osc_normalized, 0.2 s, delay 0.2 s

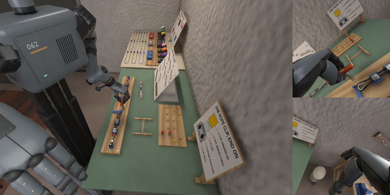R 477 -283 532, 0 0 -100, 100 0 0, 96, tips 17 -13 122, 29 106 123, 6 107 125, -18 107 121. L 239 212 153, 1 1 -100, -91 -42 -1, 9, tips 16 -33 123, 24 -58 125, 6 -59 124, -13 -42 57. Base. Camera 671 -299 794, -34 65 -68, 88 47 2

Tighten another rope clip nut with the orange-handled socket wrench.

[0.000, 0.000, 0.000, 0.000, 0.000, 0.000, -1.00, 0.000, 0.000, 0.000, 0.000, 0.000, 0.000, 0.000, 0.000, 0.000, 0.000, 0.000, 0.000, 0.009, -0.160, 0.013, -0.007, 0.003, 0.137, 1.00, 0.000, 0.000, 0.000, 0.000, 0.000, 0.000, 0.000, 0.000, 0.000, 0.000, 0.000, 0.000, 0.000, 0.000, 0.000]
